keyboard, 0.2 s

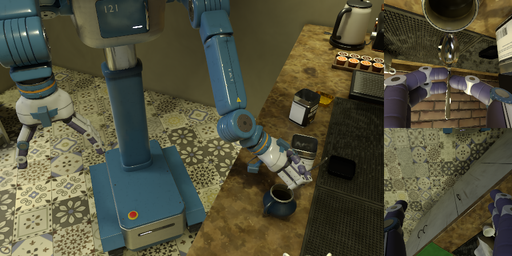R -261 443 466, 0 100 0, 94 0 34, 126, tips 0 -75 146, 12 74 147, -12 74 147. L 287 613 558, 79 59 -13, 14 2 99, 2, tips 0 11 129, 12 -8 131, -12 -8 131. Camera 1547, 0 63 78, 100 0 0

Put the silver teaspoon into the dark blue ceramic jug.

L> a9 f16 s2 i1 e1 x2
